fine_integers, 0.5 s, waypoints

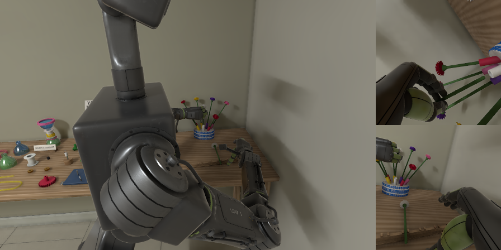R 405 316 116, -11 65 -75, 56 67 49, 96, tips 15 -12 123, 21 106 124, 4 106 125, -13 107 122, -28 104 102. L 361 680 191, 67 74 -5, -74 67 6, 3, tips 15 -37 125, 23 -56 126, 6 -56 126, -10 -41 63, -21 -39 57. Base. Camera 63 -461 637, 16 90 -41, 98 -19 -4
40487,31637,11577,-7402,-25787,-9098,9600,1496,-1204,12306,2111,10565,12424,395,10633,12532,-1254,10669,12163,-2814,10436,10223,36143,68028,19128,-6330,15461,6882,349,1499,-3711,12461,2340,-5554,12550,645,-5566,12594,-963,-4090,6260,-2137,-3946,5684,0,0,0

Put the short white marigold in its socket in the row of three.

40449,31622,11599,-7398,-25791,-9101,9600,1492,-1200,12307,2112,10562,12425,393,10631,12533,-1256,10666,12164,-2815,10434,10224,36323,68162,18531,-6302,15519,6898,44,1578,-4083,12369,2366,-5387,12532,633,-5400,12532,-966,-4097,6237,-2114,-3947,5682,-17,-14,1
